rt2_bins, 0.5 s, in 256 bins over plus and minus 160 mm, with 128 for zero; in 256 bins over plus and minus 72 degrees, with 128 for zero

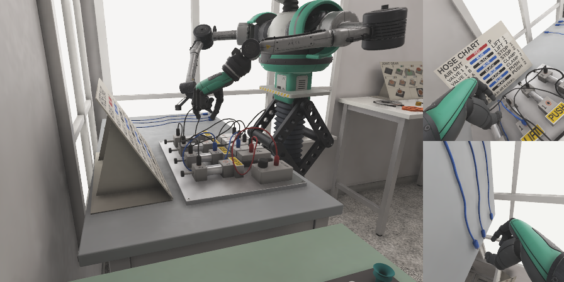R 278 -262 55, -76 -5 -65, 6 -100 1, 14, tips 15 27 124, 15 68 126, 7 44 74, -10 40 66, -22 39 59. L 467 329 175, 5 -15 -99, -98 18 -7, 15, tips 15 -26 124, 15 -68 125, 6 -44 74, -10 -40 66, -21 -39 59. Base. Camera 693 1118 365, -28 -91 -31, -96 29 0

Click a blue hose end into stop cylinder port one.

0 126 129 103 128 128 126 218 128 128 128 128 128 128 128 128 128 128 128 128 128 128 128 128 128 128 128 128 128 217 128 128 128 128 128 128 128 128 128 128 128 128 128 128 128 128 128 128
